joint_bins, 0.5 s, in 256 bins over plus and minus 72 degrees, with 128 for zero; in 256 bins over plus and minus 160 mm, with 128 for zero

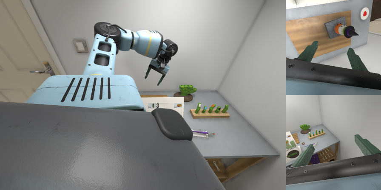R joints 86 44 -20 137 -110 81 19, 435 -140 506, 70 64 -31, 71 -66 23, 110. L joints 13 110 -7 88 -77 96 -130, 316 638 265, -35 11 -93, -74 58 34, 80. Torso joints 456. Head 75 38. Camera 105 83 605, 20 76 -62, 97 -26 0

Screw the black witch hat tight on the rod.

done
